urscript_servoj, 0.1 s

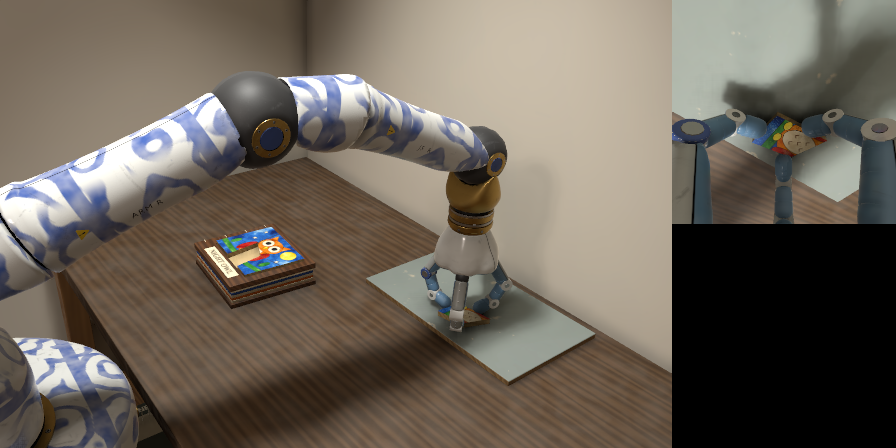R joints 8 63 7 52 -6 64 78, 688 -53 14, 2 1 -100, 16 -99 -1, 39, tips 0 -27 132, 24 13 133, -24 13 133. Torso joints 533. Base. Camera 67 -632 596, 50 73 -46, 83 -56 1
servoj([0.1402, 1.0942, 0.1183, 0.9052, -0.1012, 1.1254, 1.3614])
rq_move(185)
set_thumb([0.000, -0.027, 0.132])
set_index([0.024, 0.013, 0.133])
set_middle([-0.024, 0.013, 0.133])
set_torso([0.533])
set_base([0.000, 0.000, 0.0000])

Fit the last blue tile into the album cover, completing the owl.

servoj([0.1400, 1.0876, 0.1181, 0.9032, -0.1004, 1.1340, 1.3609])
rq_move(211)
set_thumb([0.000, -0.025, 0.131])
set_index([0.017, 0.010, 0.129])
set_middle([-0.017, 0.010, 0.129])
